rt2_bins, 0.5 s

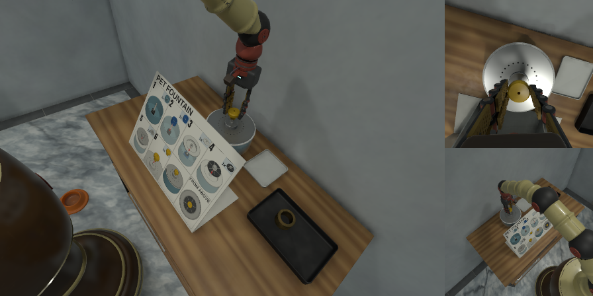R 728 -289 167, -1 0 -100, 0 -100 0, 41. Base. Camera 190 -510 687, 56 25 -79, 54 -83 12

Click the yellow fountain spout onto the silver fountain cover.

0 128 128 119 128 128 128 193 128 128 128
